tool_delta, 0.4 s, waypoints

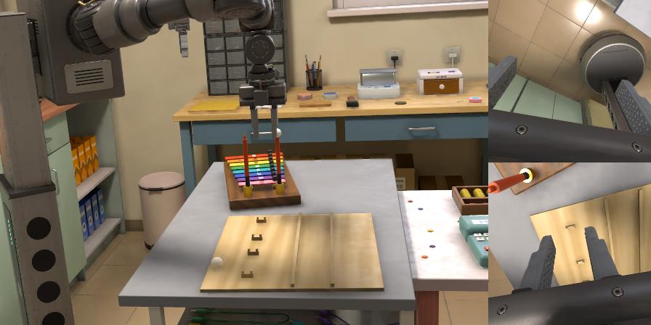R 27 395 1673, 1 100 0, 99 -1 -15, 34. L -218 257 2341, 0 100 0, 13 0 -99, 110. Base. Camera 1413, -2 27 96, 100 7 0

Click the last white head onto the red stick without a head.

R360468556501499507500 L500500500 B500500500
